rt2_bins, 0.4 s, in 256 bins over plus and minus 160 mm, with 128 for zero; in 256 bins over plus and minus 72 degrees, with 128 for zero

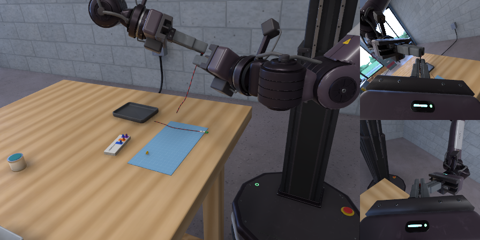R 419 -207 233, -36 84 -41, 77 51 39, 4. L 436 -200 207, -44 -89 -4, -69 37 -62, 2. Camera 964 69 390, -74 -47 -48, -50 86 -7

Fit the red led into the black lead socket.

0 127 129 130 128 128 128 245 128 128 128 128 128 128 248
